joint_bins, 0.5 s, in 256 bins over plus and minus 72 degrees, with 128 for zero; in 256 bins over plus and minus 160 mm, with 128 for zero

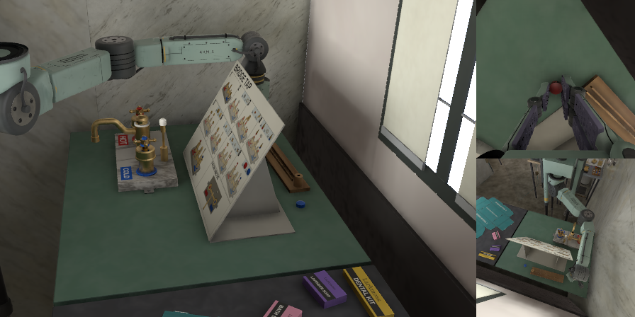R joints -55 90 89 58 -89 -91 132, 821 297 797, 0 0 -100, 71 -70 0, 19. Torso joints 621. Base. Camera 428 -1088 1456, 22 86 -46, 97 -24 2

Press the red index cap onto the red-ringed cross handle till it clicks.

114 131 123 143 127 122 127 20 128 128 128 128
